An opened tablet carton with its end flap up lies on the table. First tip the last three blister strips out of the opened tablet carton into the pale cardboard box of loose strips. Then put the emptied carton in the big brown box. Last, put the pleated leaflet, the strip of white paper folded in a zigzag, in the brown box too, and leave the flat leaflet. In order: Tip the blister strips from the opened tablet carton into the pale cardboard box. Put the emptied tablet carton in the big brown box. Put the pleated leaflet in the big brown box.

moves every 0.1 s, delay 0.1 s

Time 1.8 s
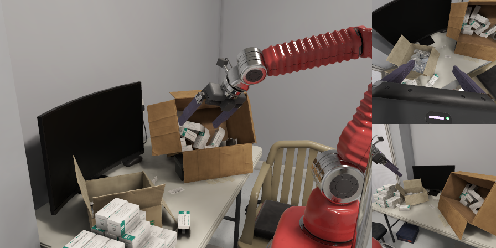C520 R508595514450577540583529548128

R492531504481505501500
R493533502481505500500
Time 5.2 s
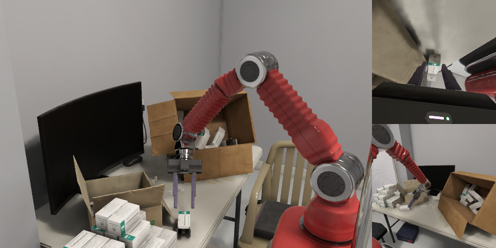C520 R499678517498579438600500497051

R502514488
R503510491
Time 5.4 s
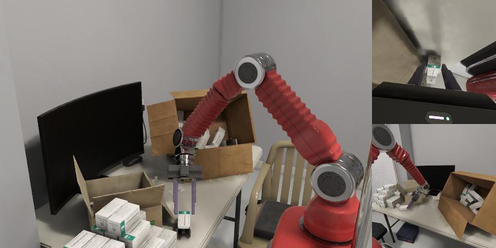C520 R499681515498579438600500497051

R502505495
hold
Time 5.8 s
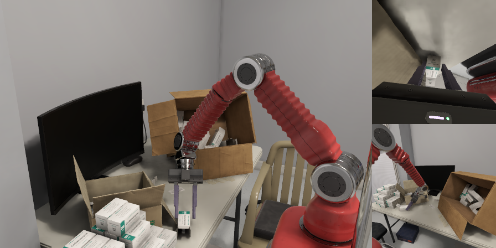C520 R499683513498579438600500497051

hold
hold
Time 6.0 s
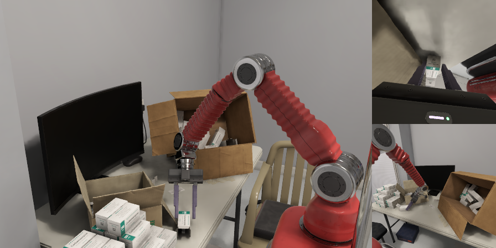C520 R499683513498579438600500497051

hold
R500498500500500500497
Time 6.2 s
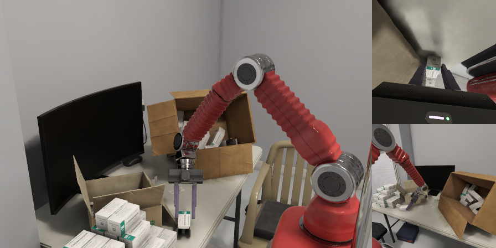C520 R499683513498579438600500497048

hold
R501499500500500500497
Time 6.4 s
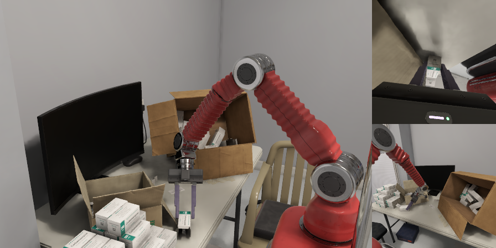C520 R499683513498579438600500497045

hold
R501499499500500500497
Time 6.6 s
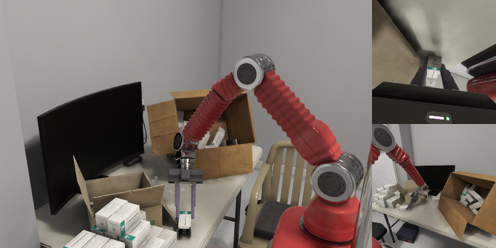C520 R499683513498579438600500497042

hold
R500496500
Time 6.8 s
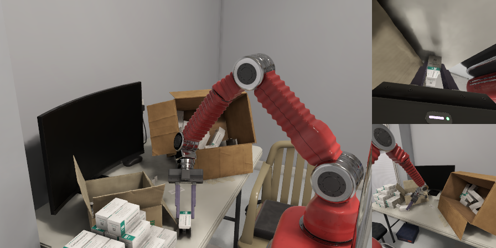C520 R500683513498579438600500497041

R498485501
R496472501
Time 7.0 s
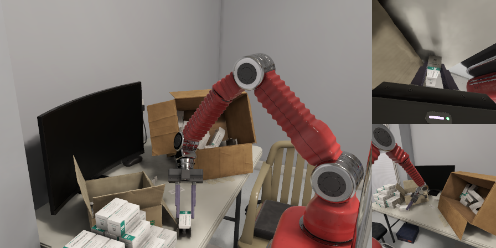C520 R499681513498579438600500497041

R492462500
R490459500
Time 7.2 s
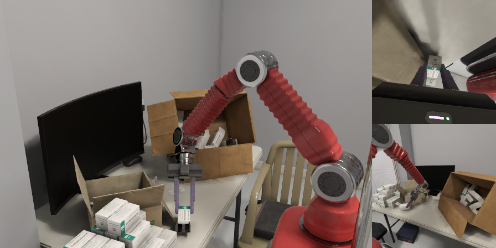C520 R498676513498579438600500497042

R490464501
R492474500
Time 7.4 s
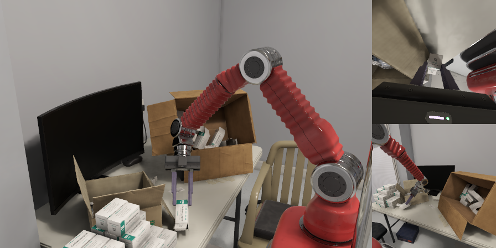C520 R496667513498579439600500497044

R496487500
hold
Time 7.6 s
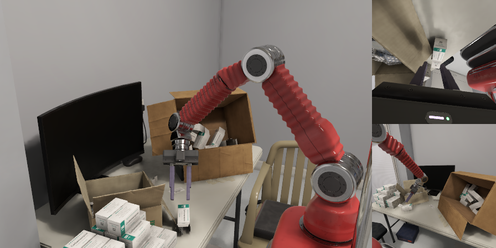C520 R494663513498579439600500497041

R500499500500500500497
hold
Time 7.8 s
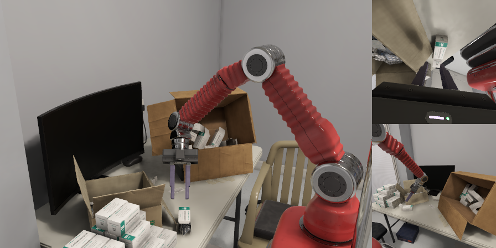C520 R494663513498579438600500497039

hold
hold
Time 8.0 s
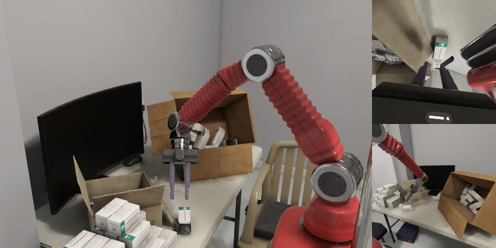C520 R494663513498579438600500497039

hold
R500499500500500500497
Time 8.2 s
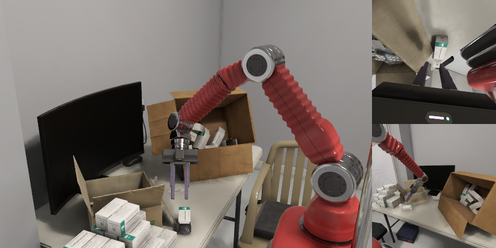C520 R494663513498579438600500497036

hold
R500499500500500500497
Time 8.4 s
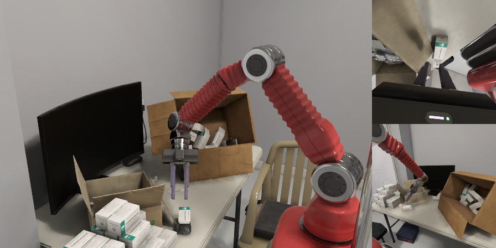C520 R494663513498579438600500497033

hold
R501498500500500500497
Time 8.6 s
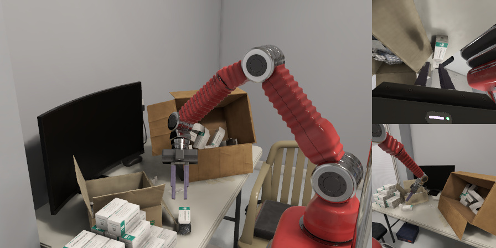C520 R494663513498579438600500497030

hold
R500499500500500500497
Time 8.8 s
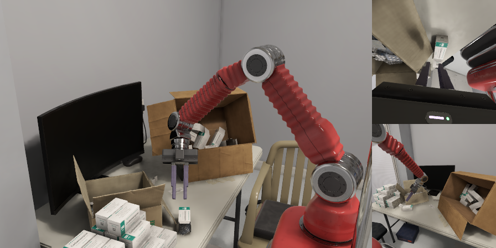C520 R494663513498579438600500497027

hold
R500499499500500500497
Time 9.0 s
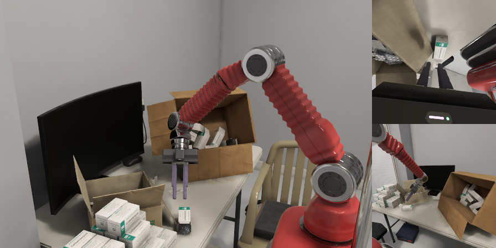C520 R494663513498579438600500497024

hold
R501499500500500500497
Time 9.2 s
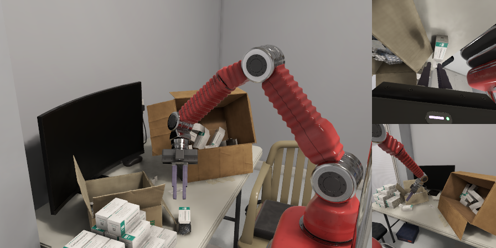C520 R494663513498579438600500497021

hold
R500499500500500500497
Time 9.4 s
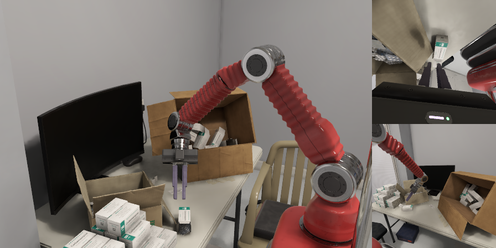C520 R494663513499579438600500497018

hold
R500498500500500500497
